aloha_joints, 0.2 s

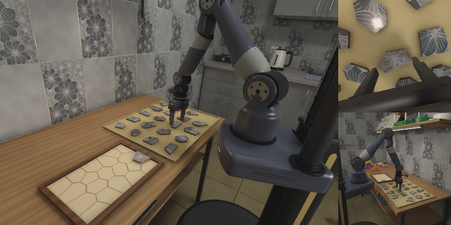R joints 36 50 104 1 26 -7, 366 -224 40, 0 0 -100, -51 -86 -1, 79. Torso joints 525. Base. Camera 277 659 479, 14 -90 -41, -98 -19 8
[0.634, 0.867, 1.821, 0.015, 0.451, -0.116, 0.71, 0.525, 0.000, 0.000, 0.000]

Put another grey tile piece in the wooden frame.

[0.636, 0.885, 1.819, -0.003, 0.433, -0.145, 0.71, 0.525, 0.000, 0.000, 0.000]
